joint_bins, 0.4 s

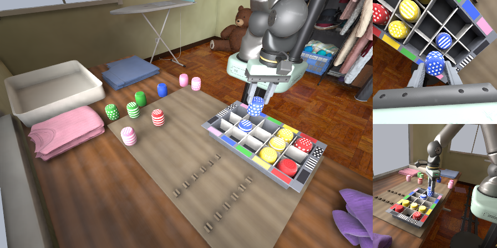R joints 2 24 39 121 -23 42 8, 397 220 141, 1 -1 -100, 70 -71 1, 41. Torso joints 503. Camera 862 387 450, -49 -53 -69, -73 69 -1

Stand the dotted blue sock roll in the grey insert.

122 131 125 133 123 121 136 72 128
